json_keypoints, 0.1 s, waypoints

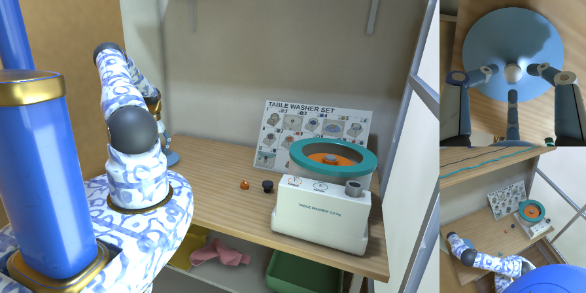R 531 323 50, 3 2 -100, -5 -100 -3, 51, tips 0 -34 146, 29 17 146, -29 17 146. Base. Camera -396 -437 569, 83 40 -39, 43 -90 0
{"arm": {"points": [527.5, 320.3, 169.8, 532.9, 358.7, 50.8, 529.5, 287.8, 49.0], "thumb": [0.0, -33.5, 146.1], "index": [29.0, 17.0, 146.2], "middle": [-28.9, 16.8, 146.3]}, "base": [0.0, 0.0, 0.000]}

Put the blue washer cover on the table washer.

{"arm": {"points": [530.0, 321.7, 152.7, 534.7, 360.2, 33.6, 531.3, 288.8, 31.9], "thumb": [0.0, -33.7, 146.2], "index": [29.3, 17.2, 146.3], "middle": [-29.1, 17.0, 146.3]}, "base": [-0.6, 0.1, 0.000]}
